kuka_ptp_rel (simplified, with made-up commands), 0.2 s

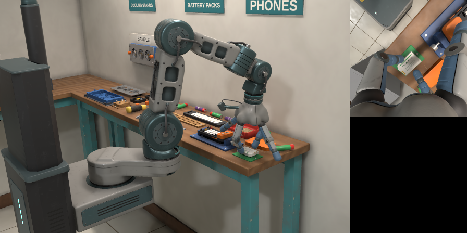R joints 46 -25 4 118 -13 59 -10, 473 -184 835, -1 12 -99, 100 0 -1, 40, tips 0 -29 157, 125 0 138, 0 30 157, -124 0 139. Torso joints 449. Camera -434 -1061 1347, 55 78 -30, 81 -59 -5

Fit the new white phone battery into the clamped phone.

PTP_REL {A1 -0.01, A2 0.01, A3 -0.04, A4 -0.04, A5 -0.03, A6 0.08, A7 0.03}
GRIP(32.1)
SET_thumb({thumb_x 0.0, thumb_y 5.1, thumb_z 0.0})
SET_middle({middle_x 0.0, middle_y -4.1, middle_z 0.1})
